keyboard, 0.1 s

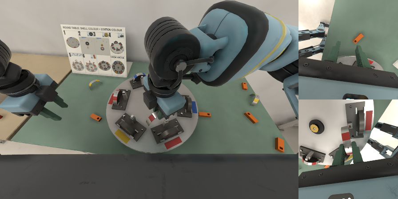R 31 289 158, 0 100 1, 50 1 -87, 19. L -314 306 172, -1 100 0, -4 0 100, 40. Base. Head 0 54. Camera 1315, 0 81 59, 100 0 0

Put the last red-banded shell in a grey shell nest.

R> x3 B -8 -2 -2.1
